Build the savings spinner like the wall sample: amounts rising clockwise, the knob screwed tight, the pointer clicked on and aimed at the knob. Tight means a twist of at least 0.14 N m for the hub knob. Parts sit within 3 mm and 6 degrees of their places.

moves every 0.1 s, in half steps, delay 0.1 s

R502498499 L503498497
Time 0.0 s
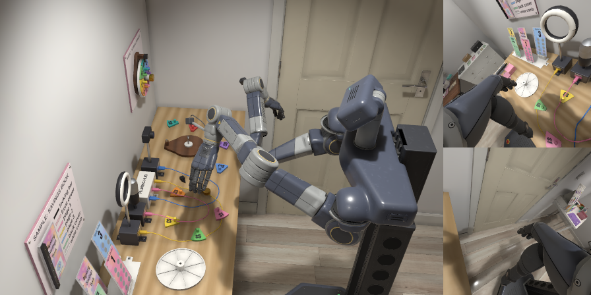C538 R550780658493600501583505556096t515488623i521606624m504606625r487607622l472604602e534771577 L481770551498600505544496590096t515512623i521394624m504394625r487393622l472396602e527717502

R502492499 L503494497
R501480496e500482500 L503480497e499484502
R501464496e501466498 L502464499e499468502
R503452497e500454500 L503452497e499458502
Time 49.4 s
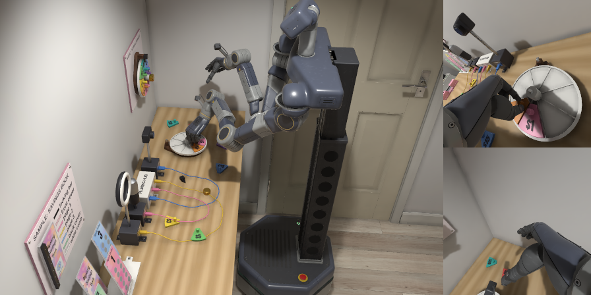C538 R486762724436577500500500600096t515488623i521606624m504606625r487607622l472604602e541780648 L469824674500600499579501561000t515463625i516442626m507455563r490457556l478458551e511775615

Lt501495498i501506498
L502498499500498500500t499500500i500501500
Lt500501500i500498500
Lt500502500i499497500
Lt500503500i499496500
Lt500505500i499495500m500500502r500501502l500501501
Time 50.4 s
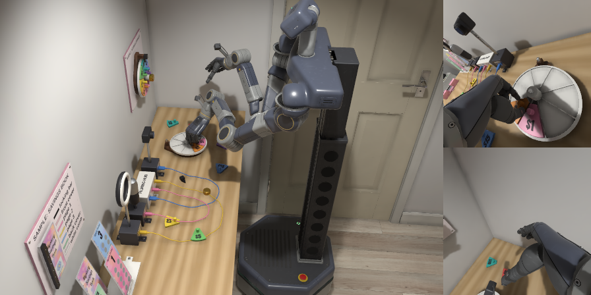C538 R486762724436577500500500600096t515488623i521606624m504606625r487607622l472604602e541780648 L469824674500600499579501562008t515470625i515436626m507458567r490460559l478461554e511775615

R474480512509502513500 L502482499t500502500i500498499m500500502r500500502l500500502
R454466519515502521500 L500464492498510499500r500500502
R434454524519502530500 L497448479496528499500m500500502r500500502
R425444524521502539500 L495448455493542496500m500500502r500500502l501500502e475502429
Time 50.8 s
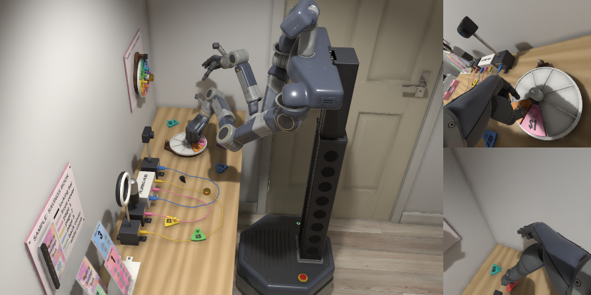C538 R480758727430571505501494600096t515488623i521606624m504606625r487607622l472604602e541781650 L469820673500600498580501559011t515472624i516435625m507457571r490460563l478461557e510774614

R424438521521502545500 L494468428491552495500m500500502r500500502e481510402
R426434515520500549500 L494486414491556495500m499500502r500500502e493518384
R429432512521498553500 L493496409490556497500m499499502l500500501
R440432509520496557500 L493498409490556497500
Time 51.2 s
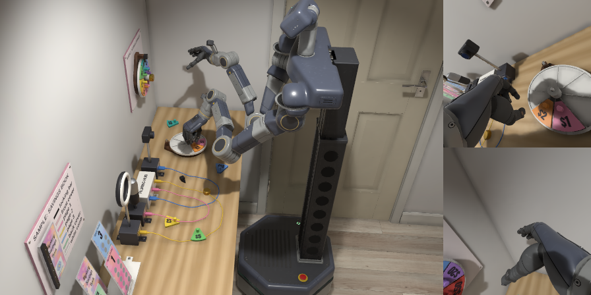C538 R462744732412545514506479598096t515488623i521606624m504606625r487607622l472604602e539784655 L467813659501600492596501527011t515472624i516434625m507457573r490460565l479461559e506776595

R451436506518492558500e503516521 L495500410488556499500e527510381
R466440503518490558500 L495500410489556501500e536502381
R481446501519488559500 L495500410489556501500e544494381
R499452496522484558500 L494500407489556501500e553486386
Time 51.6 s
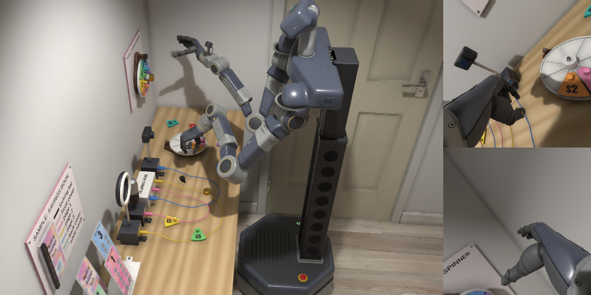C538 R450729734401503513512469594096t515488623i521606624m504606625r487607622l472604602e540787660 L465813640496599485599501484011t515472624i516434625m506456574r490460566l479461559e512779568

R516460494523482554500 L494502407489556503500e559476387
R532466488529480547500 L494502407490556506500e560464392
R544472474537476541500e534540565 L494500407490556506500e561450396
R548476461544472528500e542538575 L496500408492556506500e558432406
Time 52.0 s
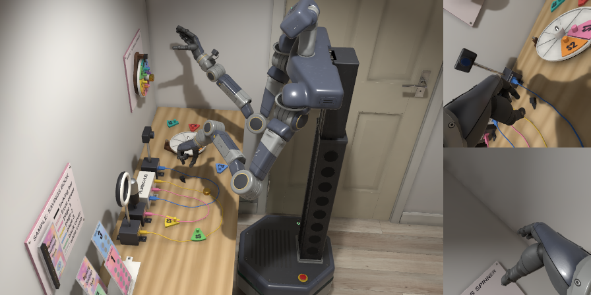C538 R452718731407464497513457589096t515488623i521606624m504606625r487607622l472604602e544793668 L463813620486597481583501444011t515472624i516434625m506456574r490460566l479461559e524774544

R547480448550472515500e542530577 L496500408492556506500
R536490443549476503500e533522569 L495502410494554507500
R520502447544480491500e522514551 L494500420496548507500
R508512453540482484500e512508540 L495500426496544507500e526432464
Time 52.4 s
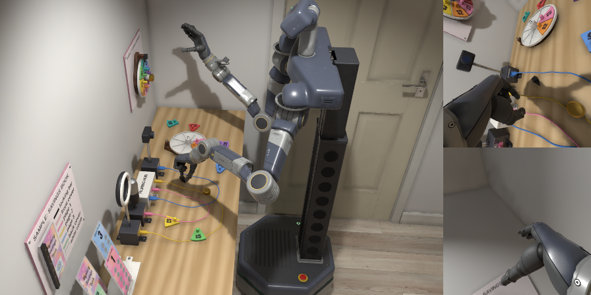C538 R461714719416460465504429571096t515488623i521606624m504606625r487607622l472604602e553800684 L462814600474595484553500415011t515472624i516434625m506456574r490460566l479461559e536757525

R498524462531486475500 L494500430496542507500e528464479
R491536473525492467500 L495500432498542508500e534502490
R489546478522494462500 L495498432498544506500e537540502
R485564488519498453500 L495500424498550508500e530554510
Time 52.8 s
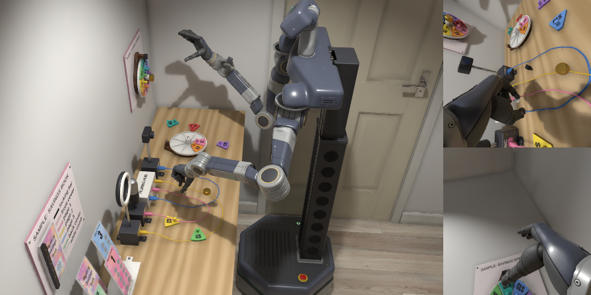C538 R460721710415486449483415551096t515488623i521606624m504606625r487607622l472604602e555801691 L460814584464593491524500403011t515472624i516434625m506456574r490460566l479461559e543748519

R482578497514502446500 L496502414499554510500e511538511
R486586507507506442500 L496508408501558511500e487518511
R490590516503510441500 L494514415501556511500e468508512
R495590526499516442500 L496524445502546509500
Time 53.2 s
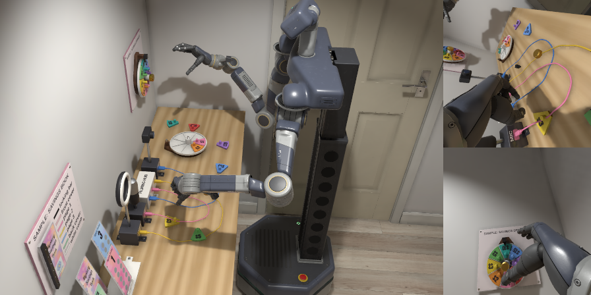C538 R457738708417524449451424542096t515488623i521606624m504606625r487607622l472604602e556801693 L458815566458590507486500401011t515472624i516434625m506456574r490460566l479461559e546757521

R500588531493520442500 L499530473500532506500
R507582537488524443500 L500518492499516504500
R514578541487528447500
R520572543486532451500
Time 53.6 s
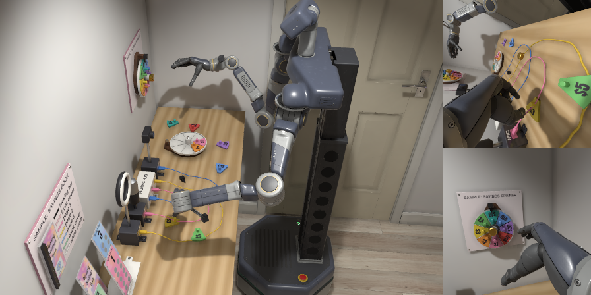C538 R457759714429556457430453554096t515488623i521606624m504606625r487607622l472604602e554801693 L457820558456588519462501408011t515472624i516434625m506456574r490460566l479461559e540759524

R524566544485534455500 L502500501498500499500
R526560544484538459500 L502500501
R528552543484540460500
R526538536487536470500
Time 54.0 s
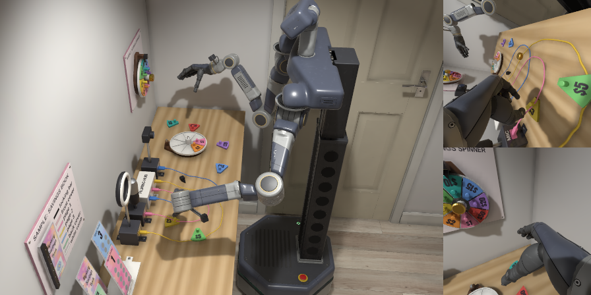C538 R462774724442574466436484575096t515488623i521606624m504606625r487607622l472604602e551800692 L457820558456588518462500408011t515472624i516434625m506456574r490460566l479461559e540758524

R521526528493528480500
R512512516497514489500
hold
hold
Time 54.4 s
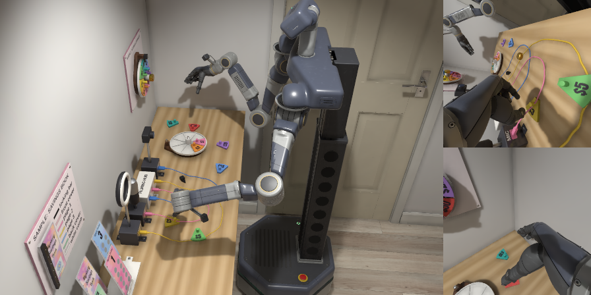C538 R466781730448581472452499588096t515488623i521606624m504606625r487607622l472604602e548799692 L457820558456588518462500408011t515472624i516434625m506456574r490460566l479461559e540758524

hold
hold
L501498502
R501500502 L503498505
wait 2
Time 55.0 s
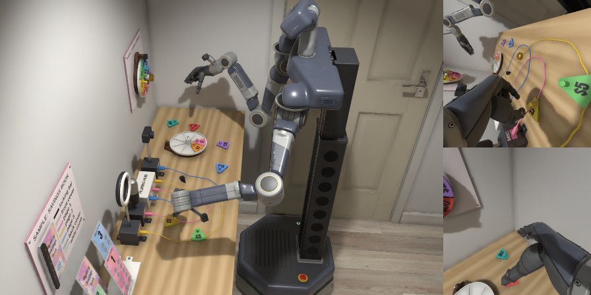C538 R466781730448581472452499588096t515488623i521606624m504606625r487607622l472604602e548799692 L457820559456588518462500408011t515472624i516434625m506456574r490460566l479461559e540758524

R501500502 L502500501
L501512502
L499528504
L497542505
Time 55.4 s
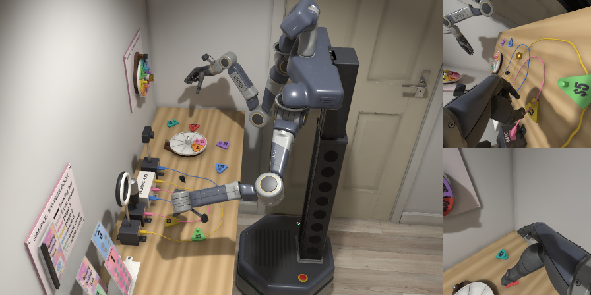C538 R466781730448581472452499587096t515488623i521606624m504606625r487607622l472604602e548799692 L457822559456588518462500408011t515472624i516434625m506456574r490460566l479461559e540759524

L492546506e477514515
L492534506
L493520504498500499500
hold
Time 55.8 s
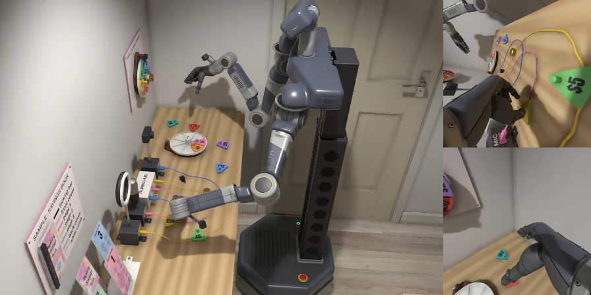C538 R466781730448581472452499587096t515488623i521606624m504606625r487607622l472604602e548799692 L455831560457588518462500408011t515472624i516434625m506456574r490460566l479461559e537762527

hold
hold
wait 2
Lt500496500i500504500
hold
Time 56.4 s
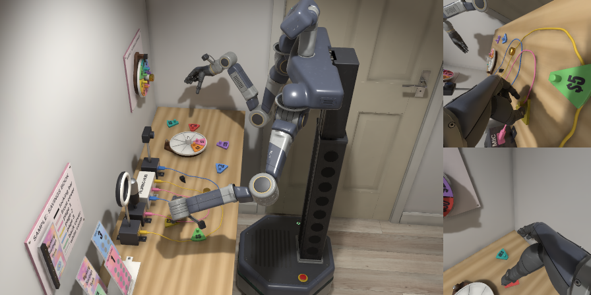C538 R466781730448581472452499587096t515488623i521606624m504606625r487607622l472604602e548799692 L455831560457588518462500408011t515472624i516434625m506456574r490460566l479461559e536762528

Lt500496500
L499498502500498500500t500496500i500504500
Li500504500
Lt500496500i500504500
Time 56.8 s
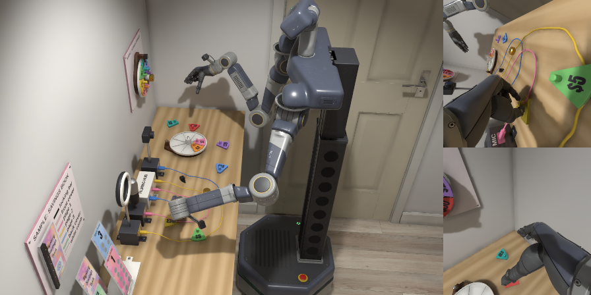C538 R466781730448581472452499587096t515488623i521606624m504606625r487607622l472604602e548799692 L454831560457588517462500407004t515466624i516439625m506456574r490460566l479461559e536762528

Lt499496500i500504500
L504498501t500499499i500502499
L503496505t501495498i501506498m500500498r500500498l500500499
L504494509500502500500t501492497i501509497m500500497r500500497l501500497
L505492520i501507497
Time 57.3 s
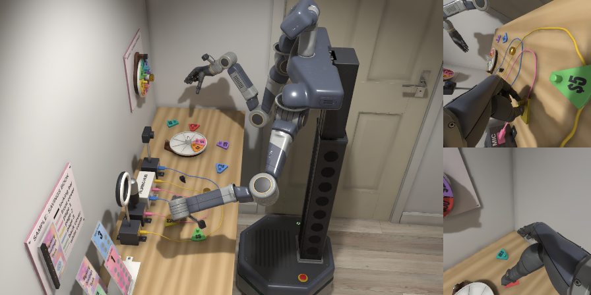C538 R466781730448581472452499587096t515488623i521606624m504606625r487607622l472604602e548799692 L455831560457588517462500407001t515465624i516442625m506456574r490460566l479461559e536763528

L507488527t500491498i501507498m500500497r500500497l501499497
L509476527t501491498m500500497r500500497l501500497
L509462521m500500497r500500497l500500498
L518442511i501508497m500500497r500500497l500500498e520474480
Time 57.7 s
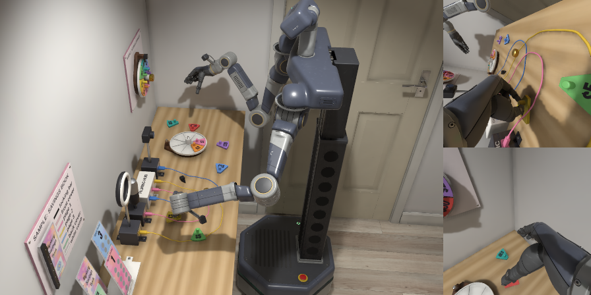C538 R466781730448581472452499587096t515488623i521606624m504606625r487607622l472604602e548799692 L456828565457589518462500408000t515464624i516442625m506456570r490460562l479461555e537762527

L532432502502498501500e536472474
L561452510501484502500m500500497r500499497l500499498e578488473
L582480528499470502500
L564492563499462504500m500500497
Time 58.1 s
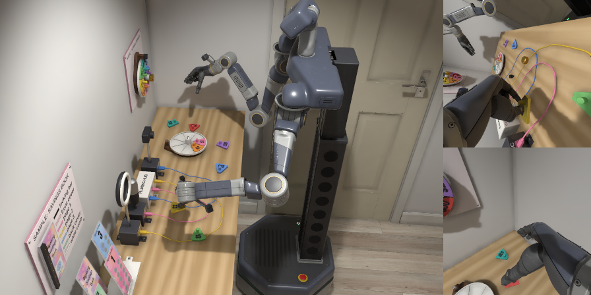C538 R466781730448581472452499587096t515488623i521606624m504606625r487607622l472604602e548799692 L463817567456588516466500406000t515464624i516442625m506456567r491460559l479460553e547758522

L535496594499462504500m500500497r499499499l500499499e544510499
L514498609499464502500e501498498
L507498607499464502500e477496500
L506498601501466504500r500499499l500499499e467510508
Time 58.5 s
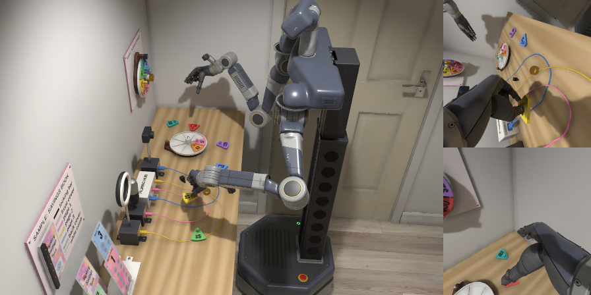C538 R466781730448581472452499588096t515488623i521606624m504606625r487607622l472604602e548799692 L472816583451587501494498400000t515464624i516442625m506455564r490459557l478459552e559760521

L510498596501468504500e471544525
L508496593501468502500e475584553
R504498501 L506496595499466504500
L503496598497462503500
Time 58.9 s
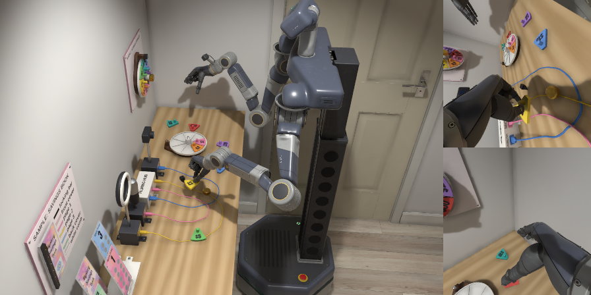C538 R466781730448581472452499587096t515488623i521606624m504606625r487607622l472604602e548799692 L473816604451586489518498402000t515464624i516442625m506455563r490458556l478458551e553769526

L501496604497460503500
L502498600497462503500
L505498584497468503500e489566625
L505498568497474503500e503550615
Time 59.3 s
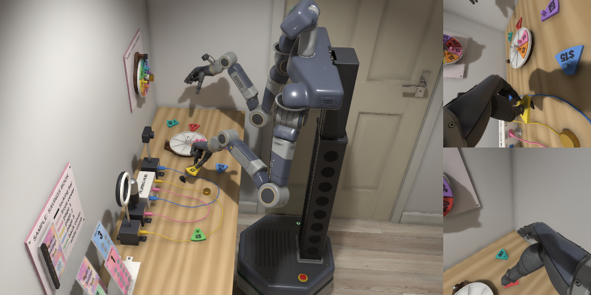C538 R466781730448581472452499588096t515488623i521606624m504606625r487607622l472604602e548799692 L474815626454585475545498411000t515464624i516442625m506455563r490458556l478458551e547792552

L505500559497478503500e490530591
L505502559498478501500e457506561
L502500563498478501500
L503498567498478501500
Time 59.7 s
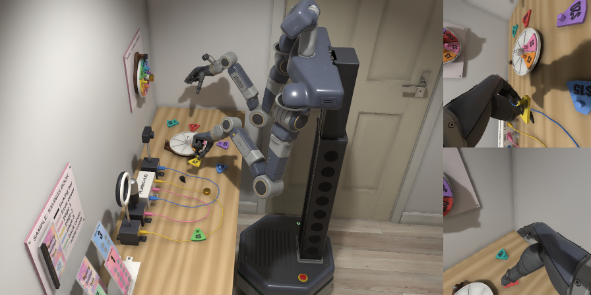C538 R466781730448581472452499588096t515488623i521606624m504606625r487607622l472604602e548799692 L475815639459584465561496421000t515464624i516442625m506455563r490458556l478458551e544799572

L503498573497476503500
L505498584499472504500
L498498593499468502500
L477498593498464501500
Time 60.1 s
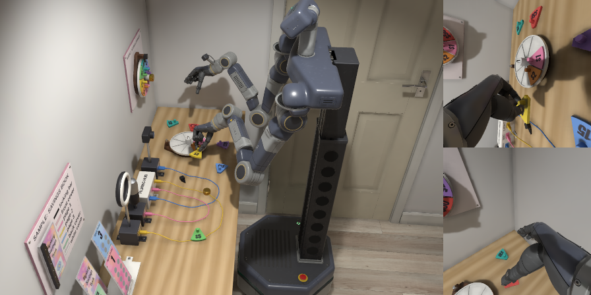C538 R466781730448581472452499588096t515488623i521606624m504606625r487607622l472604602e548799692 L475816655466583456575496434000t515464624i516442625m506455563r490458556l478458551e526793586

L456498581498464501500
L439506550499468502500
L437518520500476500500
L460526502500488500500
